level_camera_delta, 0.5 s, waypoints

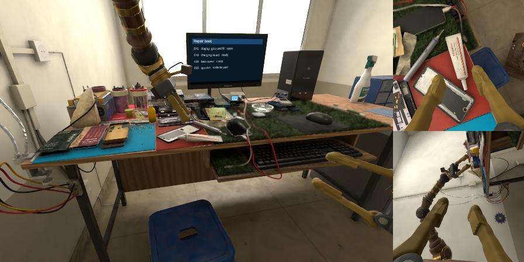R 229 185 244, -76 -19 62, -43 86 -28, 35. L -40 170 534, 50 86 2, 3 0 -100, 46. Camera 1031, 0 40 92, 100 1 0

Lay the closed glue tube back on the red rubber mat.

R500500500499499501500 L493480500500500500500
